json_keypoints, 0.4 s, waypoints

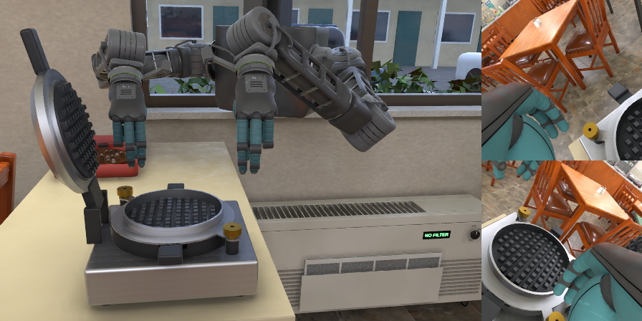R 667 23 1023, 1 0 -100, 78 63 1, 38, tips 14 20 124, 24 74 126, 6 73 126, -10 40 66. L 675 264 1056, 0 1 -100, -86 -50 0, 50, tips 15 -15 124, 24 -79 125, 6 -79 125, -10 -40 66. Base. Camera 1284 560 1261, -85 -43 -29, -46 89 2
{"right": {"points": [665.8, 23.0, 1142.7, 644.3, 5.2, 1022.4, 689.2, 41.7, 1022.9], "thumb": [14.5, 20.5, 124.3], "index": [24.0, 73.6, 125.5], "middle": [6.0, 73.0, 125.7], "ring": [-9.7, 40.2, 65.9]}, "left": {"points": [675.5, 262.9, 1175.6, 645.1, 246.1, 1055.6, 705.3, 281.1, 1055.6], "thumb": [15.0, -14.6, 123.9], "index": [23.8, -79.1, 125.4], "middle": [6.3, -79.4, 125.0], "ring": [-9.8, -40.4, 65.6]}, "base": [0.0, 0.0, 0.000]}

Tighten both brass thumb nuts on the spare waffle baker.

{"right": {"points": [629.3, 26.3, 1178.6, 607.1, 8.3, 1058.4, 652.5, 45.0, 1058.7], "thumb": [14.3, 20.2, 124.6], "index": [23.8, 73.8, 125.5], "middle": [5.9, 73.7, 125.4], "ring": [-9.7, 40.2, 66.0]}, "left": {"points": [675.9, 262.9, 1175.7, 645.3, 245.9, 1055.7, 705.5, 280.9, 1055.6], "thumb": [15.0, -14.5, 123.9], "index": [23.8, -79.2, 125.4], "middle": [6.2, -79.5, 125.0], "ring": [-9.8, -40.4, 65.7]}, "base": [0.1, -0.1, 0.000]}
